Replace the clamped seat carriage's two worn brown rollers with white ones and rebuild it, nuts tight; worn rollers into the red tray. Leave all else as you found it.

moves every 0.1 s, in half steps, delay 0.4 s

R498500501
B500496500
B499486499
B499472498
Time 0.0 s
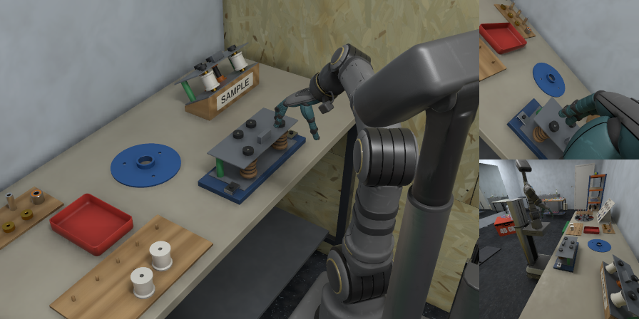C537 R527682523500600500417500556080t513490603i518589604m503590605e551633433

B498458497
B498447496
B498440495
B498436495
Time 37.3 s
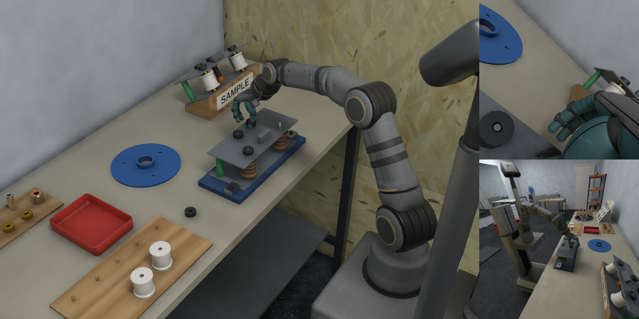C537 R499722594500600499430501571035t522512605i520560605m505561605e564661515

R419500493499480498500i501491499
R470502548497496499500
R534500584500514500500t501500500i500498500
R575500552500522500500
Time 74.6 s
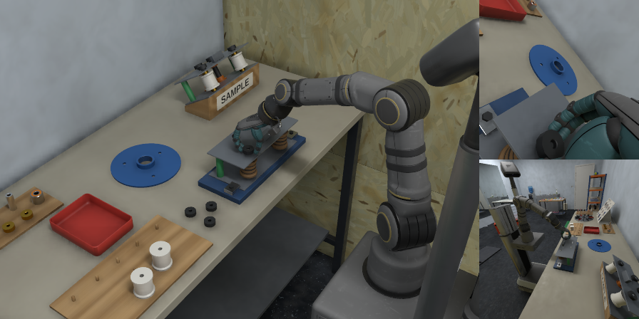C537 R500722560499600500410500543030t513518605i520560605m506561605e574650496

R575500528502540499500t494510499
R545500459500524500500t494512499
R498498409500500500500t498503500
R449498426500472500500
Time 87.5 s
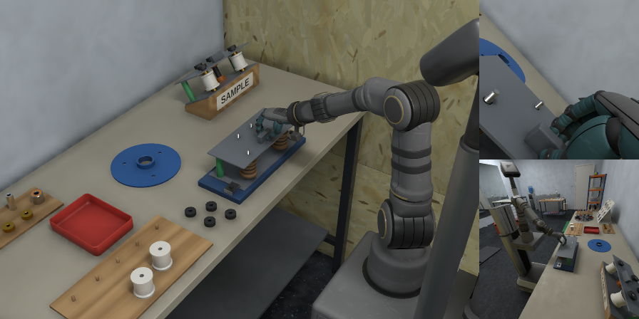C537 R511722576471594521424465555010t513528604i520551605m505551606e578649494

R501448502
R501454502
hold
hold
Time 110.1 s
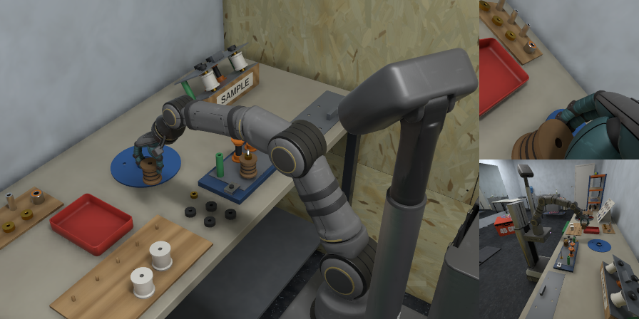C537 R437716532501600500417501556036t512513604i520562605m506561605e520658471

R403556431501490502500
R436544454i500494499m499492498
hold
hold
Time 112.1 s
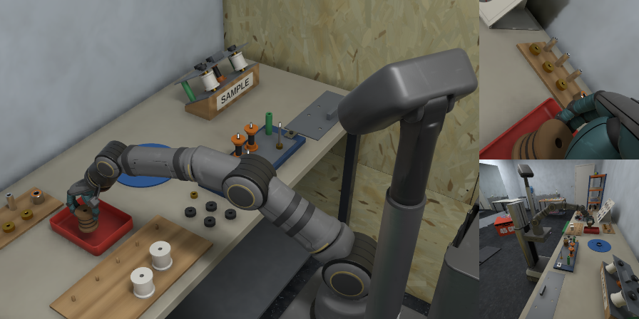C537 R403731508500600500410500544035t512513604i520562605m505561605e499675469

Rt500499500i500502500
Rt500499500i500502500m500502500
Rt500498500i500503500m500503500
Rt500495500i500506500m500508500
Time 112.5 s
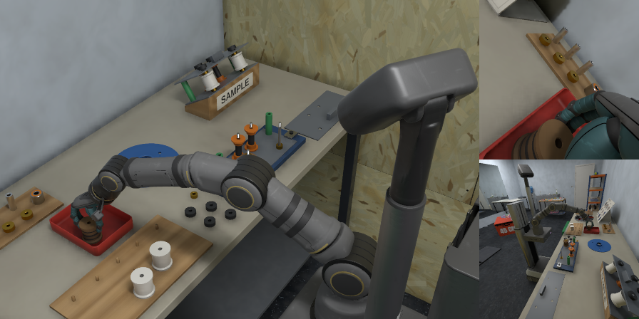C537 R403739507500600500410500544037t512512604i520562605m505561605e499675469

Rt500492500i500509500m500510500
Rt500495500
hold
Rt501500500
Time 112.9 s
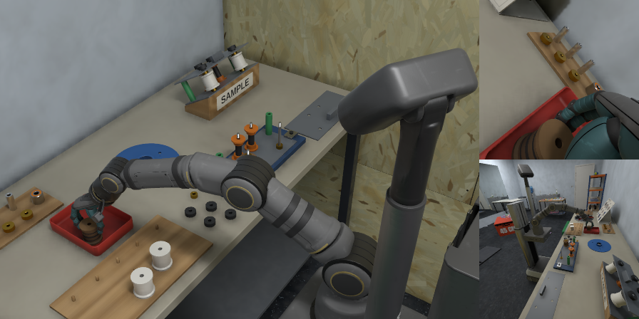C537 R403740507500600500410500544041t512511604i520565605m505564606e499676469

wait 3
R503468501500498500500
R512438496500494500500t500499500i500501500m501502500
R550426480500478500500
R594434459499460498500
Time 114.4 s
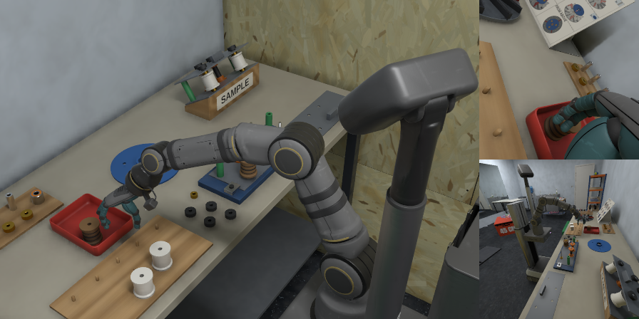C537 R426728497500600500401500510057t513504605i520574605m506575605e521657469

hold
hold
hold
hold
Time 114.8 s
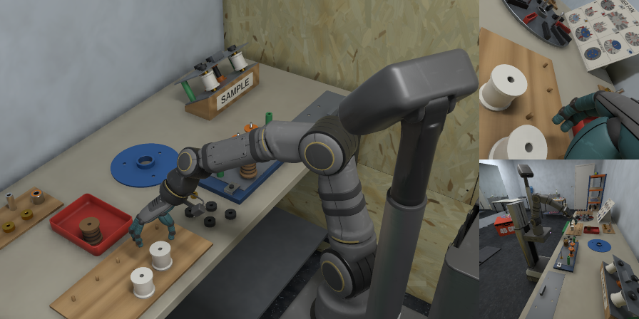C537 R447731487500600500402500478057t513504605i520574605m506575605e535651465

R501514494500498500500
R500530490
R500540490
R501542494t500503500i500497500m500497500
R501530497t500505500i500495500m500495500
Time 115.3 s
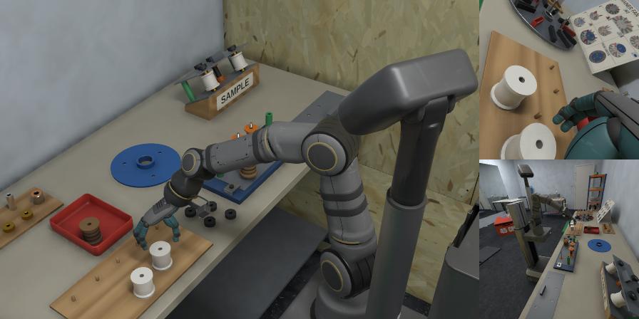C537 R449732486500600500403500476057t513504605i520574605m506575605e536650464

hold
Rt500505500i500495500m500495500
Rt500504500i500495500m500495500
Rt500504500i500495500m500495500
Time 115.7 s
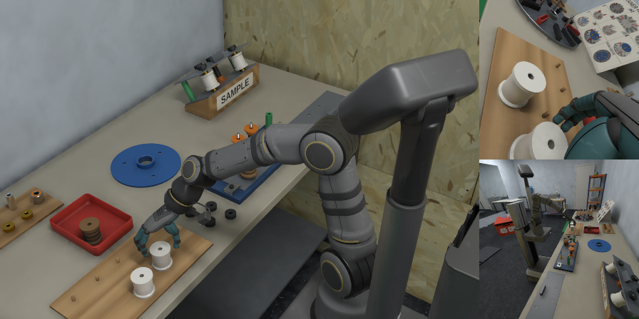C537 R449736485500600500403500475057t513505605i520574605m506575605e535651465

Rt500504500i500495500m500495500
Rt500504500i500495500m500494500
Rt500504500i500495500m500494500
Rt500501500i500499500m500499500
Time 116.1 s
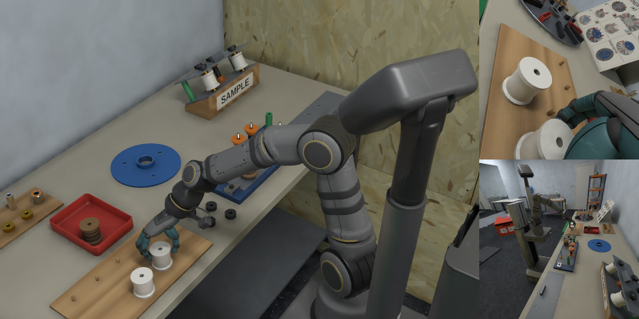C537 R449739484500600500403500475045t513510605i520567605m506569606e534651466

Rt500506499i499498499m500498499
Rt501512498i499496499m499496498
Rt501515498i499494499m499494498
R501488502t501513498
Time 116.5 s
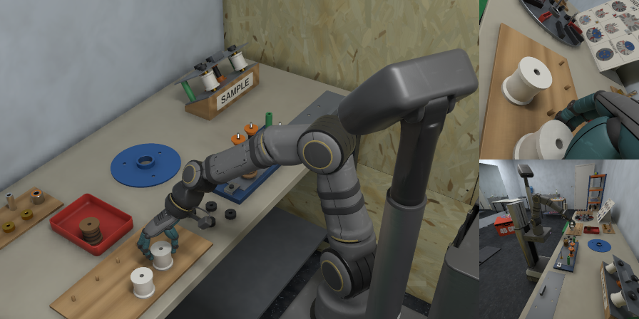C537 R449739484500600500403500475038t513512605i521562606m506563606e534651466

R501474502t500514498i499492499m500492498
R501454502t500513498
R498444501
R500452500
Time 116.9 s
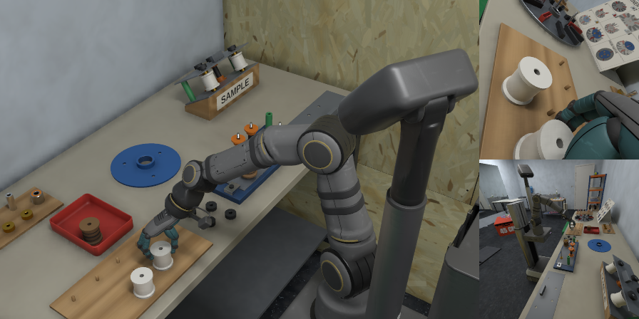C537 R449739484500600500403500475036t513515604i520563605m505563605e534651466

hold
hold
hold
hold
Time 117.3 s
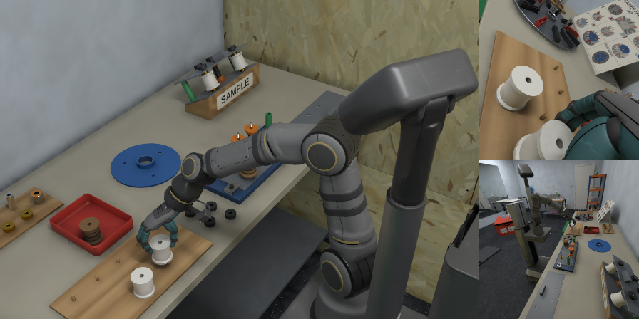C537 R449732484500600500403500475035t513514604i520562605m505563605e536650464

hold
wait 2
R498500501
hold
hold
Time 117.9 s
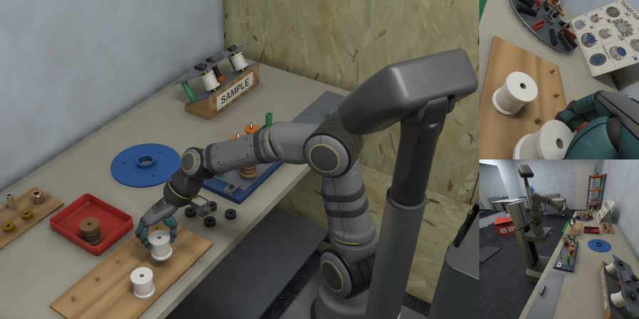C537 R449730484500600500403500475035t513514604i520562605m505563605e537650462

hold
R511480519500504500500
R527462542500510500500
R550446575500518500500
R569442603500526500500
R581446624500530500500
R589450635500534500500
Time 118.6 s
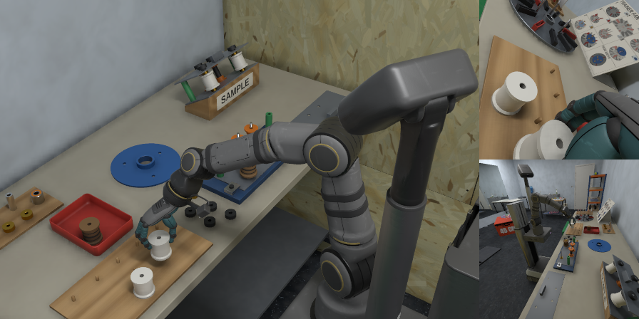C537 R449730485500600500403500475035t513514604i520562605m505563605e537650462

R594456639499538498500
R596460642499540498500
R596464642500544500500
R598468644500544500500
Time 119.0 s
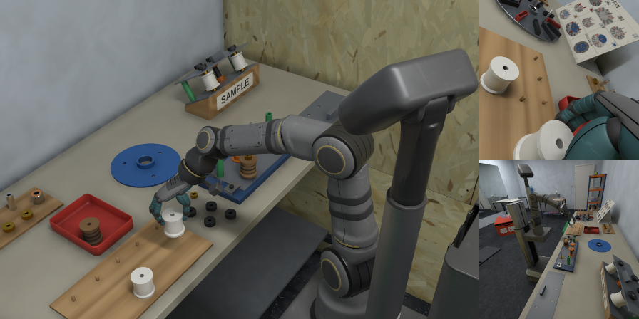C537 R457722498500600500401500487035t513514604i520562605m505563605e541648459

R596470642500546500500
R598472644502546499500
R598476644502546499500
R596478645502546499500
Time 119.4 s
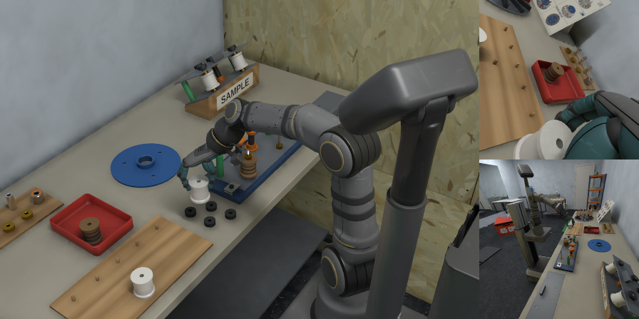C537 R470716516500600500400500504035t513514604i520562605m505563605e543648460

R596480645500546500500
R596482645500544500500
R598486644500542500500
R598490644502540499500
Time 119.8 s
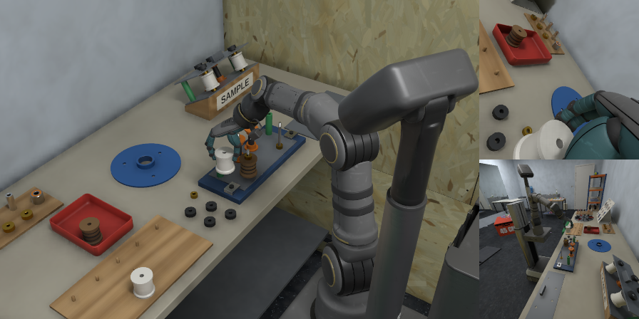C537 R487711541500600500405500531035t513514604i520562605m505563605e544649466

R598494644502538499500
R594502639502534499500
R583516623502530499500
R567528600502522499500
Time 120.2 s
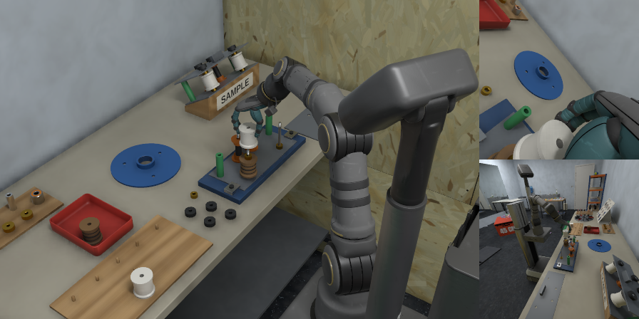C537 R501708563500600499414500552035t513514604i520562605m505563605e544653477

R543526565502514499500
hold
hold
hold
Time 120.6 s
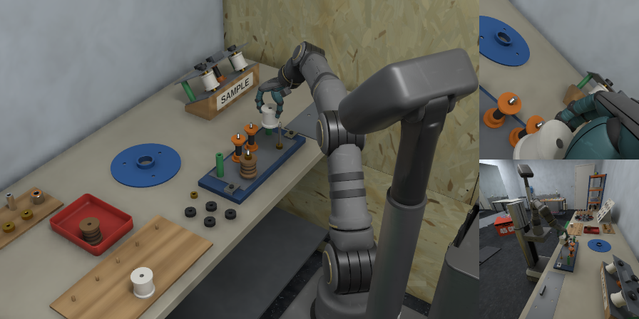C537 R516708584500600499426501567035t513514604i520562605m505563605e545662491

hold
hold
hold
hold
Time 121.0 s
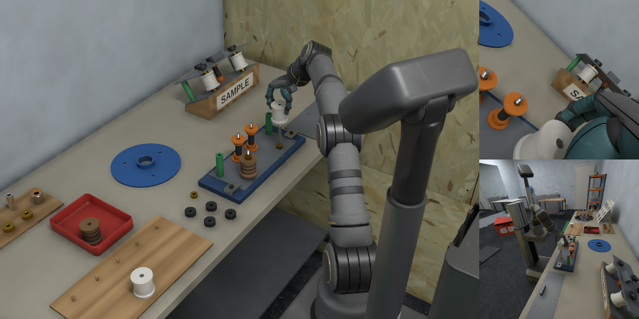C537 R522711592501600500430501571035t513514604i520562605m505563605e546668497

hold
R499498498
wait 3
R499504498
R501512497
R501518497
R502524499
R500538500
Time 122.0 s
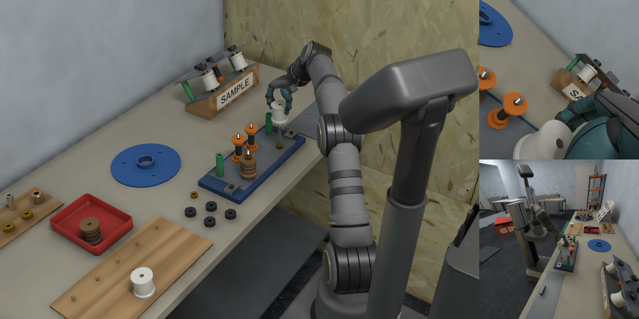C537 R522711592501600500430501571035t513514604i520562605m505563605e546668497

R500556500
R500574500
R500582500
R499580498
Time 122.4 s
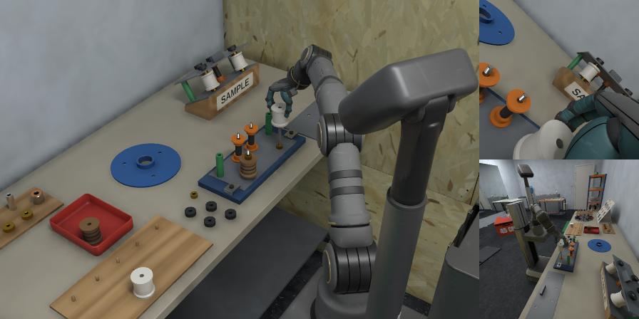C537 R522714592501600500430500571035t513514604i520562605m505563605e546668497

R497570499t500510498i499494499m500495499
R497548499t500504500i500498500m500498500
R500528500t500499500i500501500m500501500
Ri500502500m500501500
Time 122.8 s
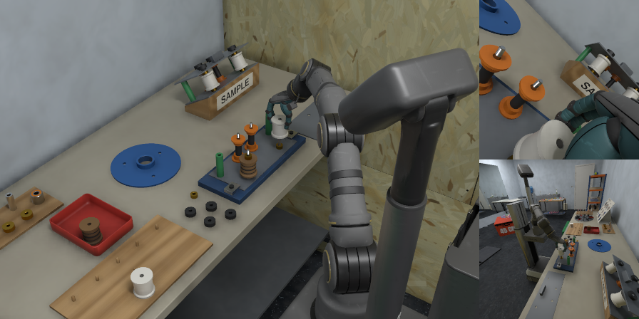C537 R522725592501600500430501571035t513514604i520562605m505563605e546668497

Rt500499500i500502500m500502500
Rt500498500i500503500m500503500
Rt500495500i500506500m500506500
Rt501492500i500509500m500509500
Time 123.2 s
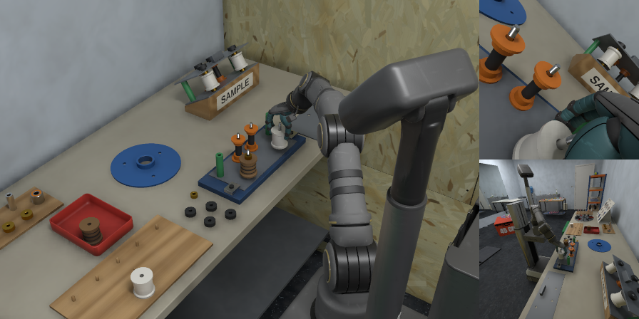C537 R522732592501600500430501571038t512513605i520563606m505564606e547669499

Rt501494500
hold
Rt500499500
hold
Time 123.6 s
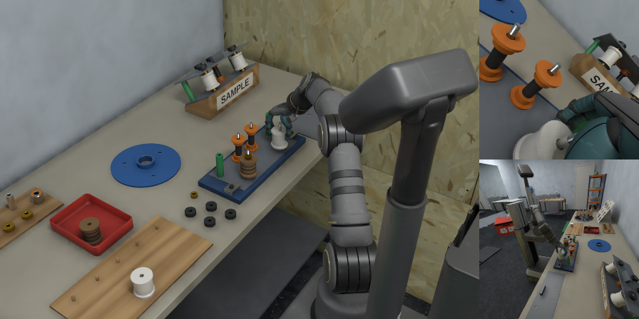C537 R522733592501600500430500571043t512511605i520566606m505567606e547669499

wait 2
R497472499
R496442498
R487404492
R474386479500496500500t500503500i500498500m500497500
R444398454500492500500t500508500i500492500m500492500
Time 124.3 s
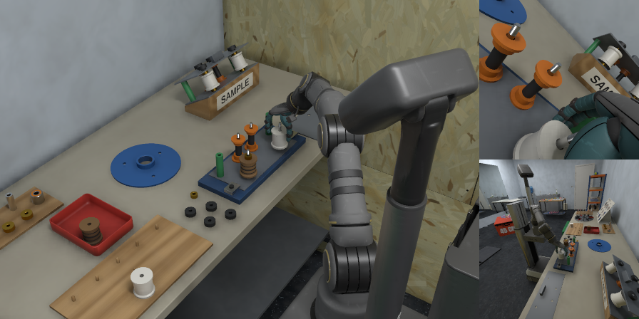C537 R522733592501600500430501571056t513505605i520573605m505574606e547669499

R412426429500488500500t500512500i500489500m500488500
R387458411498484501500t500511500i500489500m500488500
R376482401498482501500t500502500i500499500m500498500
R373500398498480501500t500507499i499497499m500497499
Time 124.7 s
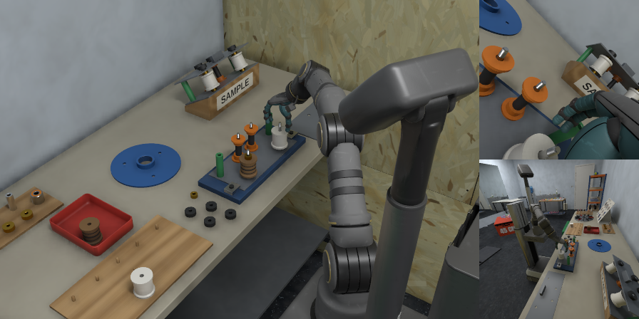C537 R520722591501600500430500571055t513505605i520573605m505574606e546667496

R373512398500480500500t500502500i500497500m500498500
R372524399500478500500m500496499
R374534400500478500500t500506499i500495500m500494499
R377548403500478500500t500501500i500499500m500499500
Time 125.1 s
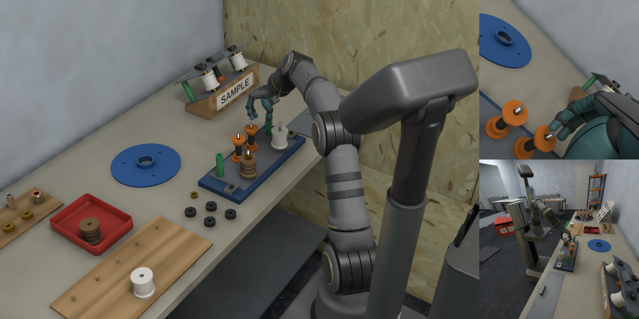C537 R508713581500600500426500567034t513516605i520563606m505562606e542660488

R381562405500480500500
R391580413499480503500
R405598422499482503500
R428606443498484501500t500499500
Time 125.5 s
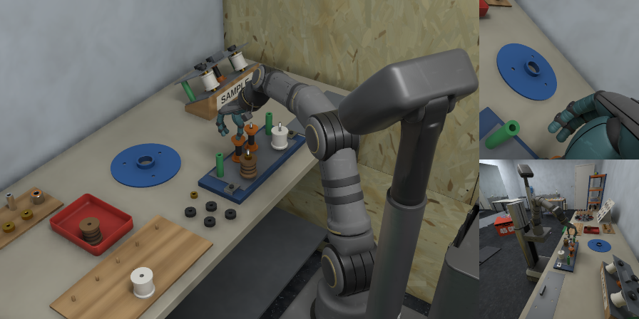C537 R486715564500600500418500557028t513519604i520559605m505559605e539656480

R452602463500488500500
R475574481
R489544491
hold
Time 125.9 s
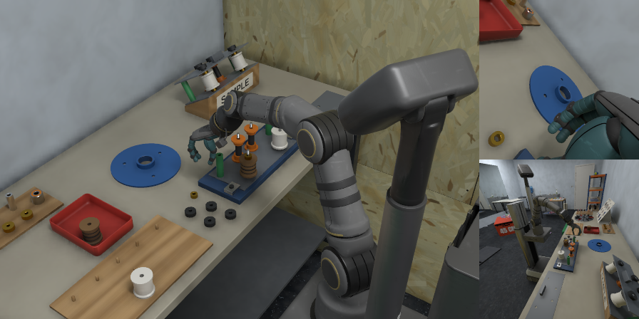C537 R469726551500600500413500548027t513520604i520559605m505559605e535656478

hold
hold
hold
hold
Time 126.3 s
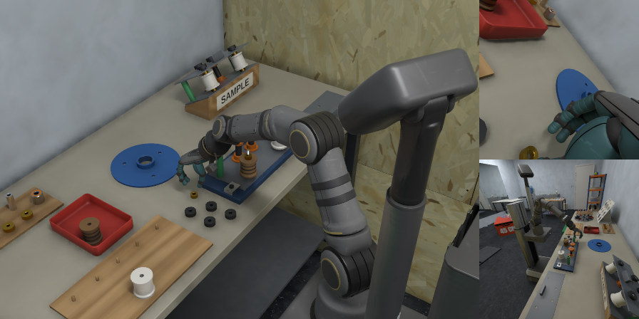C537 R463739546500600500410500544027t513519604i520559605m505559605e532658482

hold
hold
R501500502
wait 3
R503514501
R503530501
R503540501
R500540500t500503500i500497500m500497500
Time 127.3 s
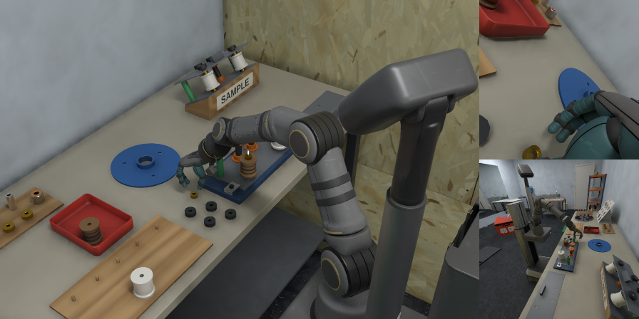C537 R463740546500600500410500544027t513519604i520559605m505559605e532659482

R500530500t500505500i500495500m500495500
R500516500500498500500i500495500
Rt500504500i500495500m500495500
R500502500t500504500i500495500m500495500
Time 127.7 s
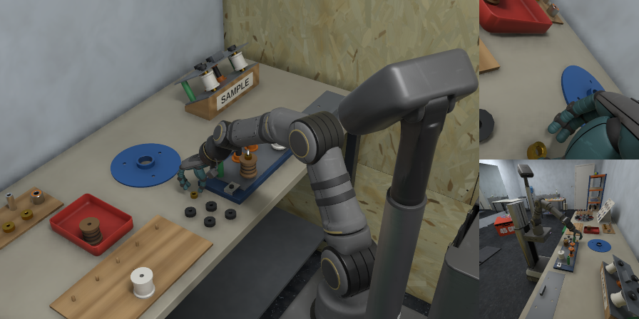C537 R463743546500600500410500544027t513519604i520559605m505559605e532660483

Rt500504500i500495500m500495500
Rt500499500i500499500m500495500
Rt500503499i499498499m500499499
Rt501508497i499497498m500498498
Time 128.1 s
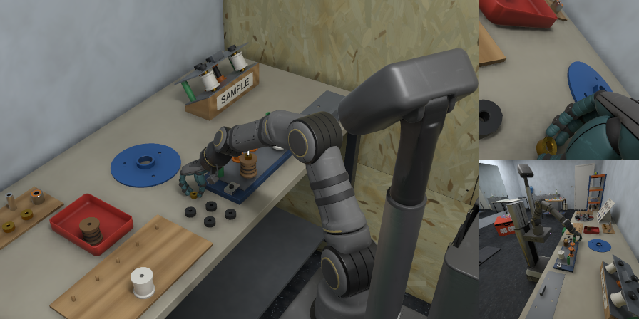C537 R463747546500600500410500543018t513524604i520554605m505554605e531661485

Rt501513496i499495498m500497497
R500498500t501512497m500496498
R500490500t501510498
R500480500
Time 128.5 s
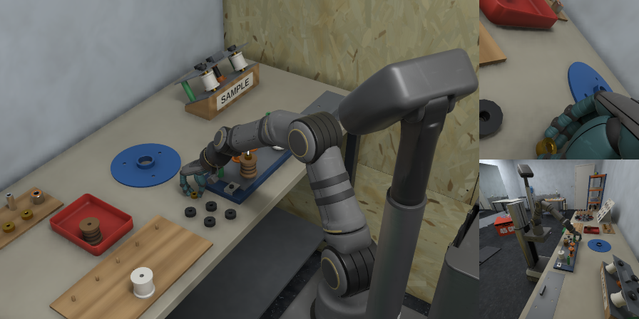C537 R463747546500600500410500543015t513523605i520552606m505550606e531661485

R500468500
R501462502
R501468502
R500478500
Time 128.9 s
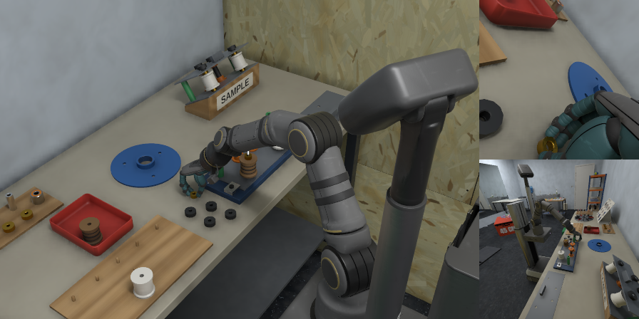C537 R463747546500600500410500543013t513526604i520552605m505551605e531661485

hold
hold
hold
hold
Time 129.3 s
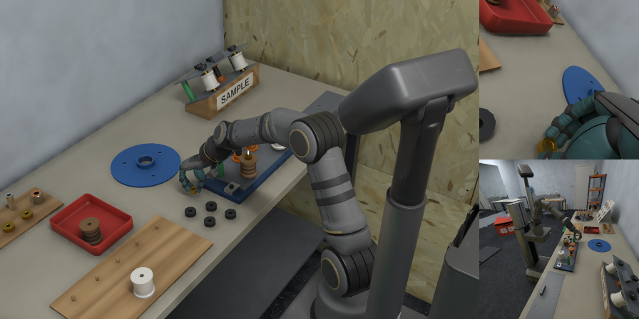C537 R463743546500600500410500543013t513526604i520552605m505551605e532659483

R503470505500504500500
R512440511500510500500
R534404528500518500500
R557388543498526501500
R579384565498532501500
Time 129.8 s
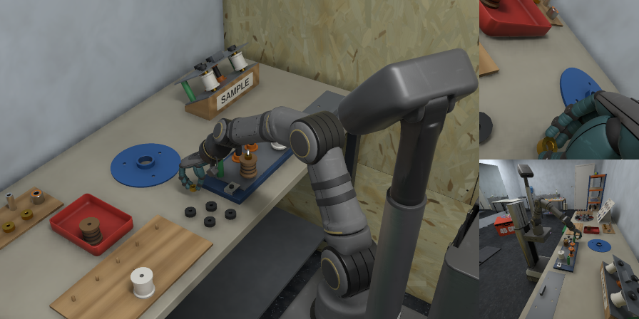C537 R463741546500600500410500543013t513526604i520552605m505551605e532659482

R597394576497536499500
R610408589497540499500
R621424597497542499500
R626438600498542501500
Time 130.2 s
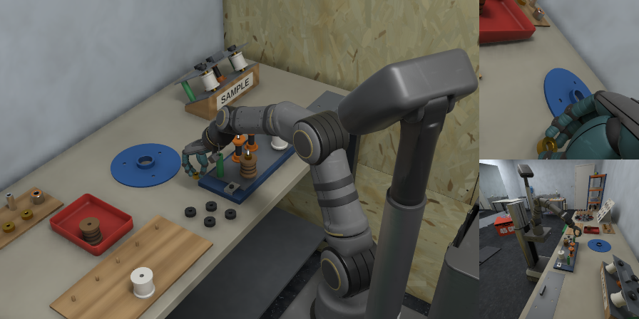C537 R467730549500600500413500550013t513526604i520552605m505551605e534656478

R631454604498544501500
R633468605498542501500
R635482606497542499500
R633502605499538498500
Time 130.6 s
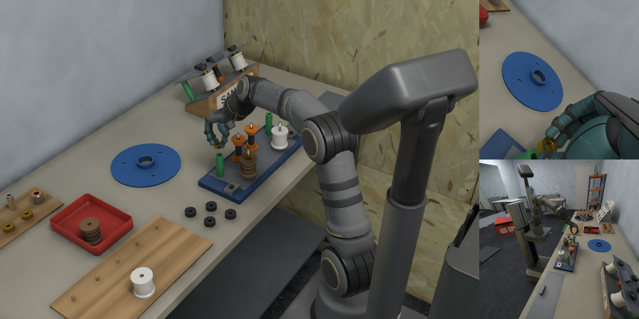C537 R482715561499600499425500566013t513526604i520552605m505551605e537654477

R627522602499536498500
R604546584500530500500
R577562561500522500500
R546552534500514500500
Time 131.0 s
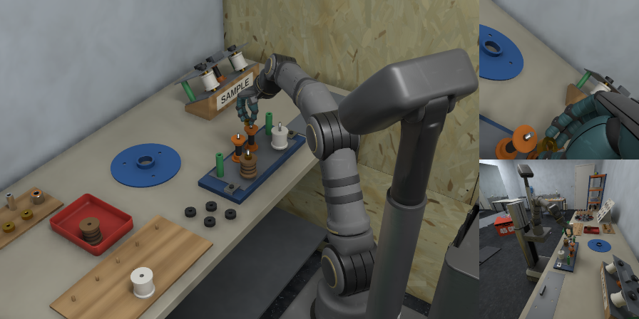C537 R502709576498600498441501581013t513526604i520552605m505551605e540657482

R521532517
hold
R501504502502502499500
R500502500
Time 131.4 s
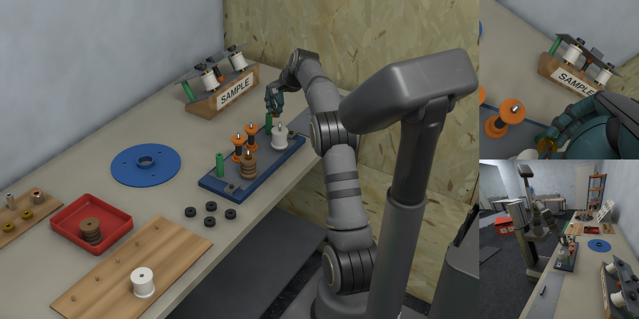C537 R520714590498600497456502590013t513526604i520552605m505551605e542663491

hold
hold
R499506498
R497514499
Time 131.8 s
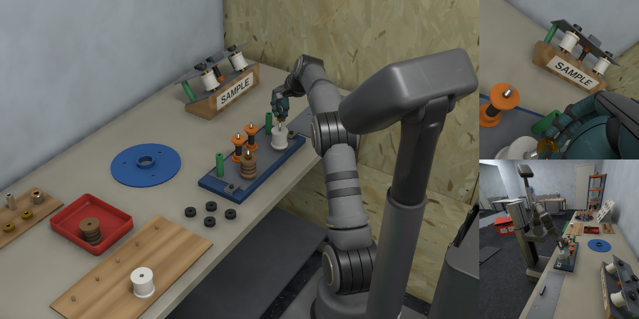C537 R523718592498600497459502591013t513526604i520552605m505551605e542664493

R497522499
R497528499
R500538500
R500546500t501508498i499496499m500497499
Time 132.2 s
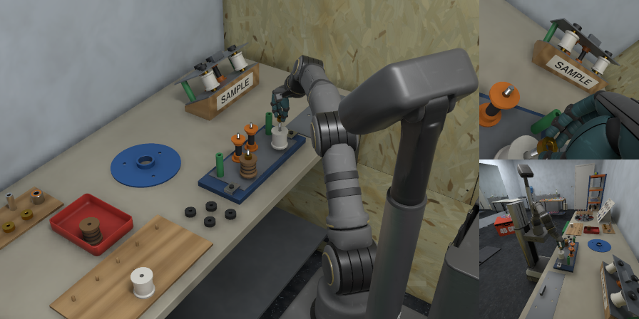C537 R523718592498600498459501591013t513526604i520552605m505551605e542664493

R500538500t500503500i500499500m500499500
R500524500t500499500i500501500m500501500
Rt500499500i500501500m500501500
Rt500498500i500502500m500502500
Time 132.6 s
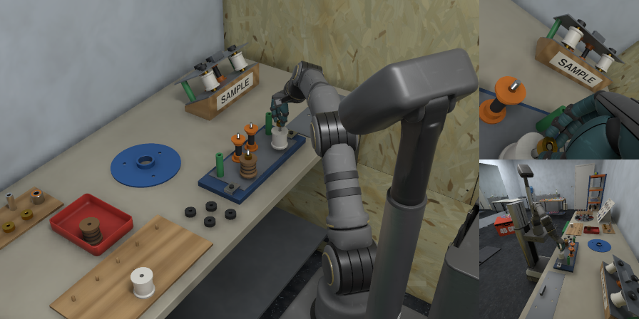C537 R522723592498600498459501591013t513526604i520552605m505551605e542664493

Rt500498500i500503500m500503500
Rt500496500i500504500m500505500
hold
Ri500503500m500503500
